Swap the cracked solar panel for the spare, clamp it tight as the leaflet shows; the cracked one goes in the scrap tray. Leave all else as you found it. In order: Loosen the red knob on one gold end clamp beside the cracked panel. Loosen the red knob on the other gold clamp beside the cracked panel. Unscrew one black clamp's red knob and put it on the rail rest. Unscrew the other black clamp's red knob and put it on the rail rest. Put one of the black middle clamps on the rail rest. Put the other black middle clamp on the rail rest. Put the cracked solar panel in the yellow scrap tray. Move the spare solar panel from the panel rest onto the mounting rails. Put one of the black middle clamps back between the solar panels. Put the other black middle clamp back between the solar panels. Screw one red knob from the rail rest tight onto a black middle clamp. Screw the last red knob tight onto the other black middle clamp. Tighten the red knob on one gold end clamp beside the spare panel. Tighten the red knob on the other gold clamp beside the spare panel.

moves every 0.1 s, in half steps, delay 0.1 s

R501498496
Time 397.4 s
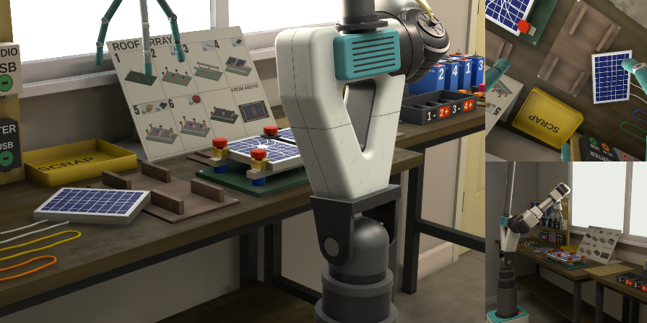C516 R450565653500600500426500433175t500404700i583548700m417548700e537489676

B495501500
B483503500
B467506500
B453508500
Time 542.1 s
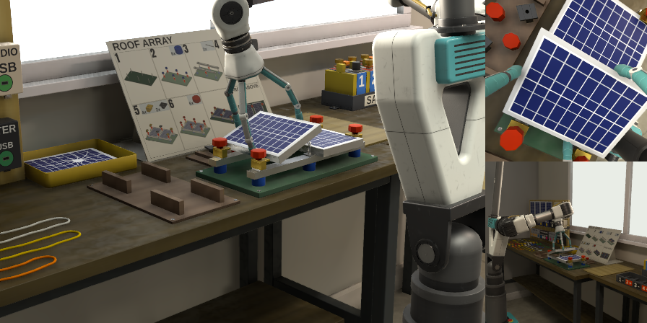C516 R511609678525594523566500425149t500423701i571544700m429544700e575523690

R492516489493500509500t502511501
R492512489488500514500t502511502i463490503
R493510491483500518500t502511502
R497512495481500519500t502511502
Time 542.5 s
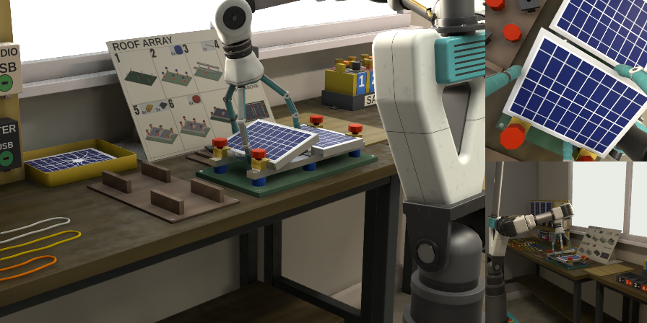C516 R509612677520596519566501425149t500423701i571544700m429544700e576525691

R498514498481500519500t502511501
R500512498483500518500t502511501
R500510498485500516500t502511501
R501510496486500514500t502511502
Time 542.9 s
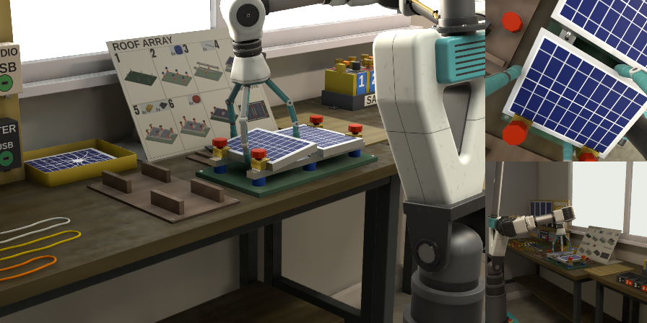C516 R508614676509599509566500425149t500423700i571544700m430544700e585529695

R502508498488500512500t502511502
R502506498488500512500t502510502m539485503
R502504498t502510502i462491503
Rt502510501
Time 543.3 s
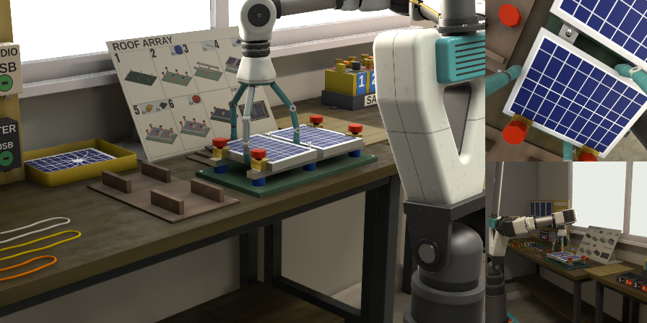C516 R508616676501600501566500425149t500423701i571544700m430544700e592533698

Rt502511501
Rt502511501
Rt502510502
Rt503510502
Rt502506501i478493503m524491503
Rt500501500i496499501m504499501
Rt500499500i501501500m499500500
Rt500499500i501501500m499501500
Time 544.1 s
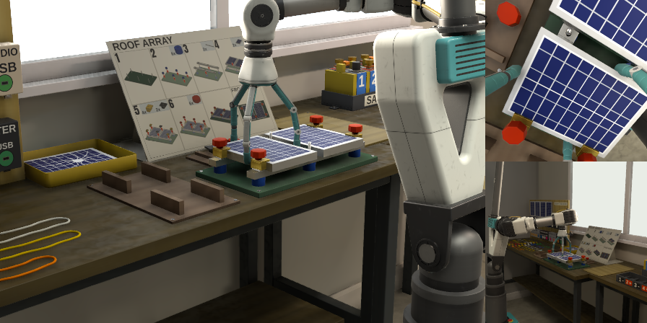C516 R508616676500600500566500425152t500422700i573544700m429544700e594534698

Rt500498500i501501500m498501500
Rt500498500i501502500m498502500
hold
Rm501500500
R500492498m501499500
R500480498
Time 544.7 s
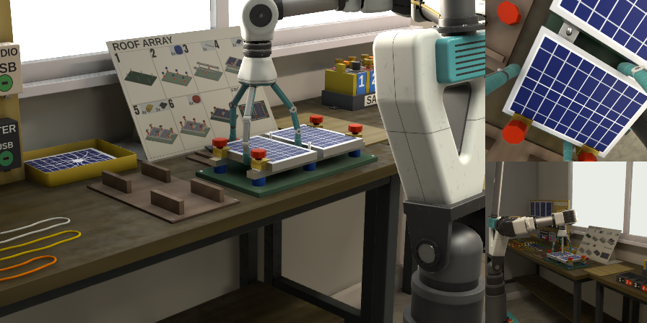C516 R508616676500600500566500425158t500419700i576547700m427546699e593534698

R498462498t500496500i500499500m499499500
R498446498i499498500e507472495
R501438496t500496499i499497500m498499500
R501438496t500498499m499499500
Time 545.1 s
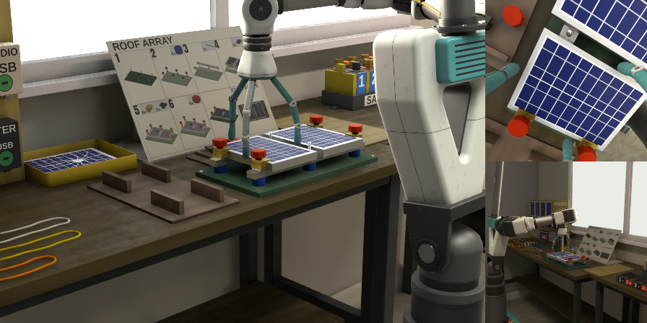C516 R508612676500600500566500425159t500416700i575546700m427545700e593532698

R502442502500502500500t500502499i498497500m503496500
R502452516500506500500t500509500i493495500m509494500
R502460541500510500500t500512500i491494500m510494500
R503468571500514500500t500512500i491495500m510494500
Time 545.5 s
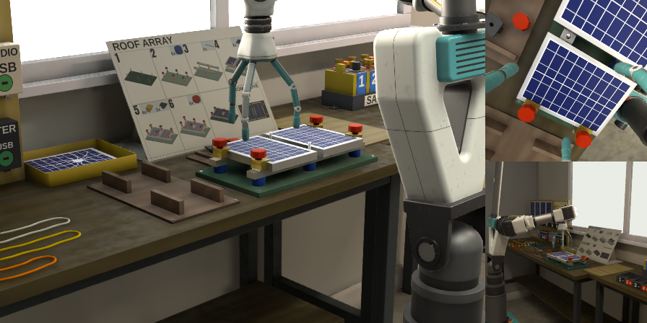C516 R508603676500600500566500425151t500418699i572541700m430541700e594527697

R507478600500518500500t500512500i490495500m510494500
R507486625500522500500t500512500i490494500m510494500
R511496637500524500500t500512500i490494500m510494500
R510504643500522500500t500512500i490494500m511494500
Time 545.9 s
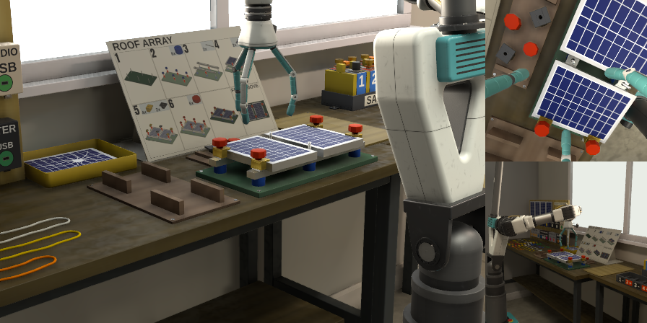C516 R509598693500600500557500418116t500437700i557533700m444532699e598527698

R509512637502522500500t500512500i490494500m511494500
R508522623502522500500t500512500i490494500m510494500
R508530596502520500500t500512500i490494500m510494500
R504540563t500512500i490494500m510494500
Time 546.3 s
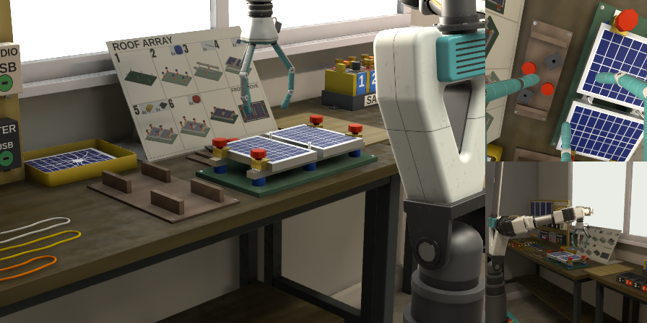C516 R510600713500600499548499412090t500450700i546527700m456526699e598530699

R503548535502508500500t500512500i490494500m510494500
R500556512t500511500i489494500m510494500
R500554502t500505500i489494500m504498500
R500542498t500504500i495497500m504498500
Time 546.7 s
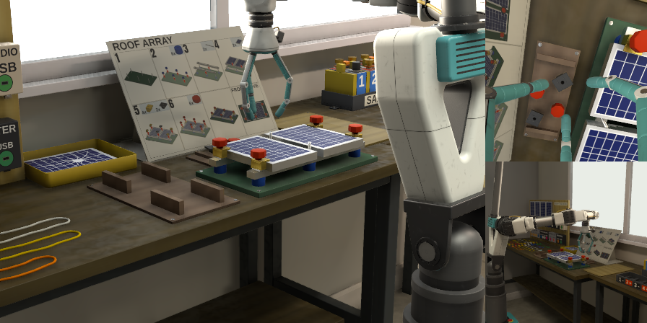C516 R511609722500600499542499409057t500467700i532518700m470517700e597535699

R501526496502500500500t500501500i499500500m501500500
Rt500507498i494497498m508495498
Rt500501500i498499500m501499500
Rt500504499i495497499m504497499
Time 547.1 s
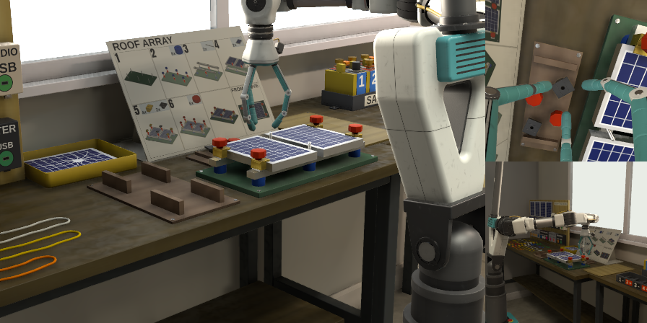C516 R511614722500600500542500409050t500470699i528516699m473516699e598537700

Rt500497501i501501501m498501501
hold
hold
R500502498i501500500
R500508498
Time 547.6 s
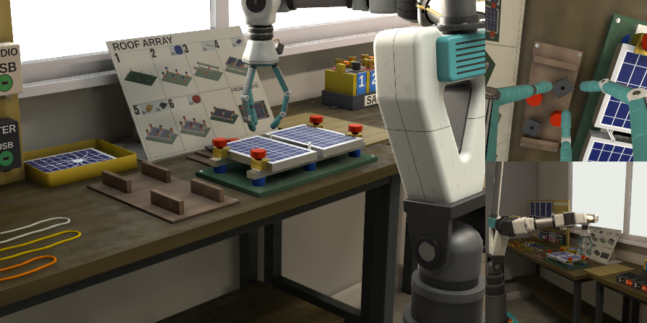C516 R511614722500600500542500409048t500470699i526515700m474515699e598537700

R500526498e498510502
R500546498
R501556496
R500552498
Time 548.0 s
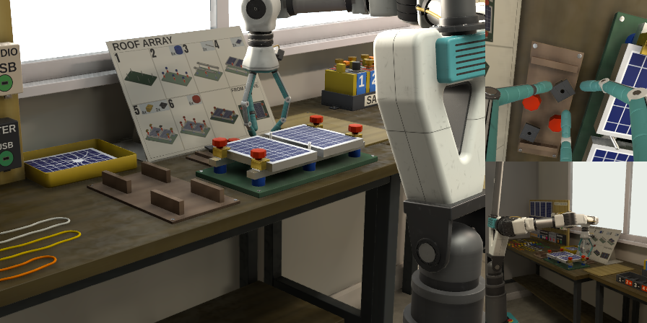C516 R511620722500600500542500409048t500470699i526515700m474515699e597539700

R501534496
R500518498
hold
hold
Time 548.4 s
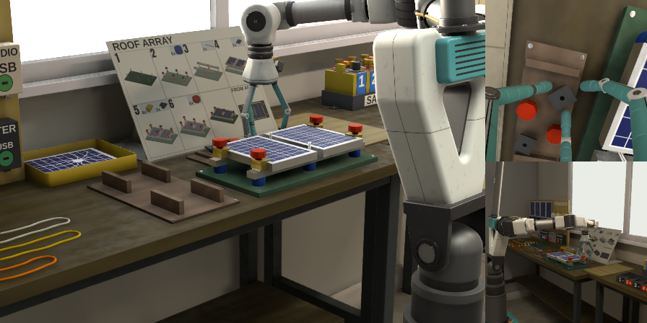C516 R511625722500600500542500409048t500470699i526515700m474515699e597541700

hold
Rt500504500i496498500m504498500
Rt500505500i496497500
Rt500505500i496497500m504498500
Rt500505500i496497500m504498500
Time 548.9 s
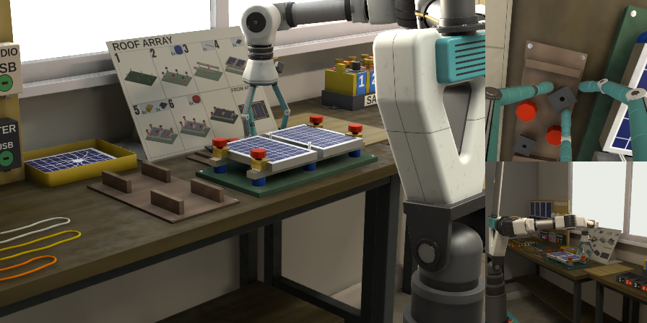C516 R511625722500600500542500409040t500474699i523513699m477513699e597541700

Rt500501500i499500500m501500500
Rt500506499i492496498m508495498
Rt500516495i480489493m520488493
Rt500526491i469482487m532481487
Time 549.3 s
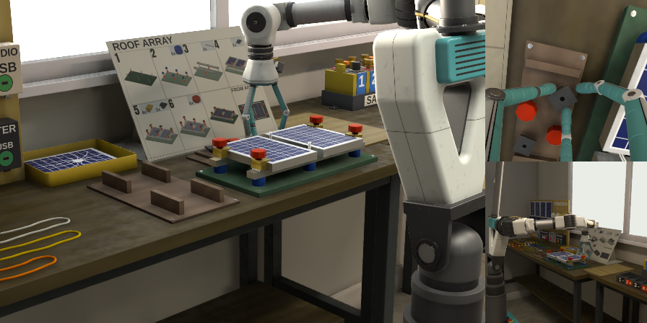C516 R511625722500600500542500409030t500478699i517510698m481512699e597541700

Ri475486489m528481487
Rt500516495i485491494m519484492
Rt500507499i502501501m505487497
Rt500504499i505504502m501488498
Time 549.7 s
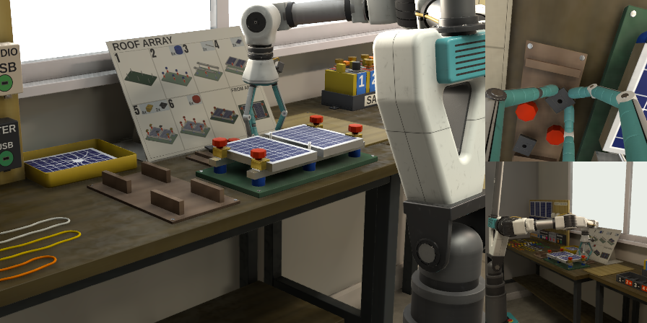C516 R511625722500600500542500409021t500480698i509505696m485514698e597541700

Rt500503500i507505503m500490499
Rt500503499i503502501m500493499
R501496496t500505499i499499500m504494499
R501486496t500506498i496497498m507493497
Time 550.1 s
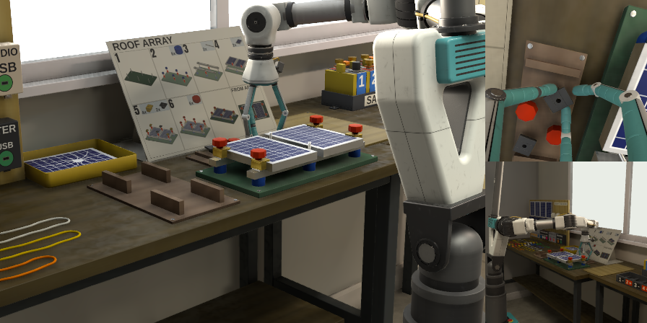C516 R511625722500600500542500409029t500478699i515509698m480511699e597541700

R501470496t500507498i495497498m509492497
R501448496m508492497
R501430496
R498422498
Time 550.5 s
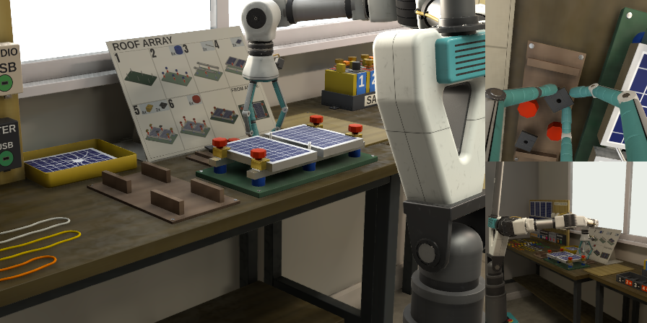C516 R511622722500600500542500409024t500478699i510506696m481512699e598540700

R501424496500498500500
R504432486500492500500i501500500
R514440474500482500500
R528450448500470500500
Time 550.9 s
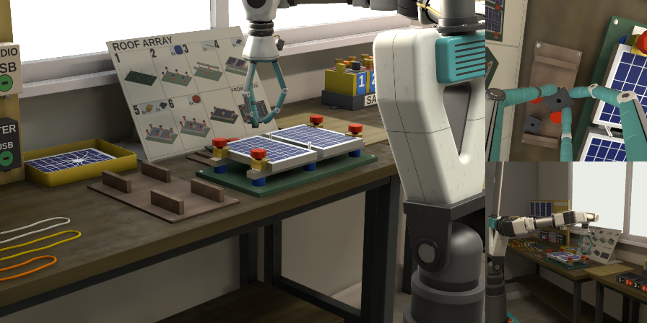C516 R511609721500600500544500410024t500478699i510506696m481512699e599534699

R545456420500456500500
R559468394500448500500e568480502
R567476379500444500500i498499500m508491497
R572486371500444498500t500507498m509490496
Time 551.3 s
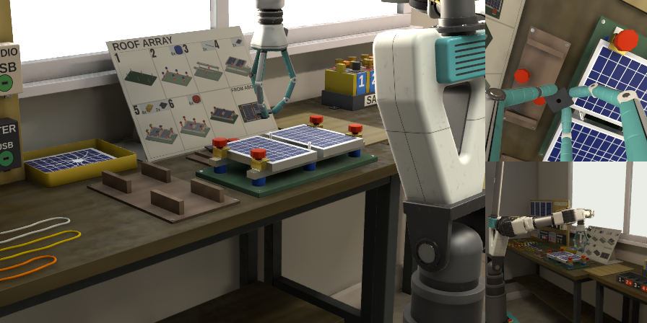C516 R517603711499600500561501420025t500478699i511506696m481512699e606531700

R573492369498444498500
R572496371498444498500i500501500m507491497
R569500377498444500500t500506499i501501500
R559508394498448500500m506492498
